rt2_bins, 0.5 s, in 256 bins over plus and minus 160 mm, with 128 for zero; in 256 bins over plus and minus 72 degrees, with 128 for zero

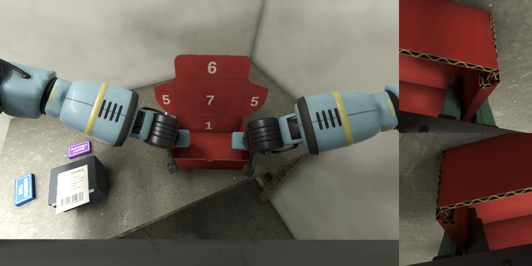R 515 -149 36, 47 -1 -88, 2 100 0, 9. L 526 85 36, 47 -1 -88, 3 100 1, 11. Base. Head 0 52. Camera 170 1 545, 62 0 -79, 0 -100 0

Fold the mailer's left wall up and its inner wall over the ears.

0 128 128 128 128 128 128 245 128 129 129 128 128 128 245 128 128 128 128 128
